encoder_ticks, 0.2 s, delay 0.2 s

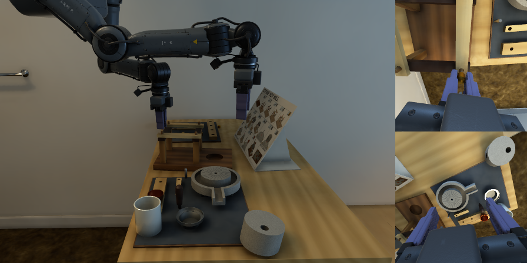R joints 39 -8 -10 58 2 -98 10, 631 -119 314, 0 0 -100, 0 -100 0, 94. L joints -13 7 -29 108 -7 -93 37, 297 84 184, 0 0 -100, 0 -100 0, 16. Torso joints 720. Base. Camera 700 -951 528, -23 92 -32, 97 24 -1
2497,1959,1936,2706,2071,933,2167,94,1896,2130,1715,3274,1969,995,2466,16,720,0,0,2048

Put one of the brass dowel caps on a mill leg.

2497,1959,1936,2706,2071,933,2167,94,1899,2130,1713,3260,1970,1006,2466,0,720,0,0,2048
